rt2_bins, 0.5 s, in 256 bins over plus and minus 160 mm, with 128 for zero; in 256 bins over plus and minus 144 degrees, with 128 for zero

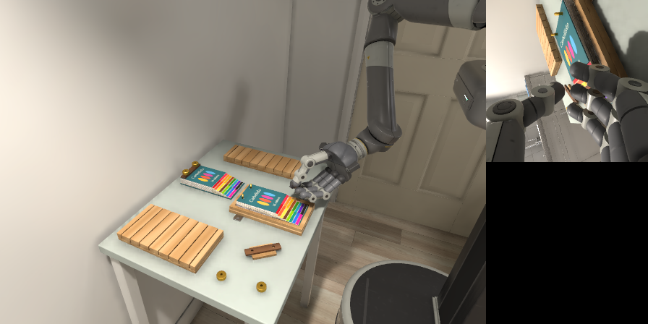R 488 158 83, 66 64 -39, -38 -17 -91, 6, tips 0 -15 175, 30 12 177, 0 14 179, -30 12 177. Base. Camera 369 869 599, 32 -79 -53, -93 -37 -1

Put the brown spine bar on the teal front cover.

0 131 148 139 119 121 149 245 128 128 128 128 129 128 128 128 128 128 129 128 128 128 128
